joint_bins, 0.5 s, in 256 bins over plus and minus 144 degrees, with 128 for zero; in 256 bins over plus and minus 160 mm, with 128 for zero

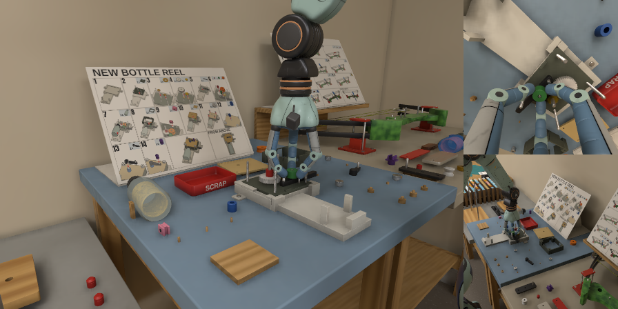R joints -13 15 126 -4 31 6, 361 85 55, 1 -1 -100, 98 18 1, 22, tips 0 -20 147, 15 9 147, -17 10 147. Torso joints 283. Base. Camera -22 525 243, 77 -58 -26, -60 -80 -1

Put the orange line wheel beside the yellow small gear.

128 128 128 128 128 128 52 128 127 128 130 129 128 128 128 128 128 128 128 128
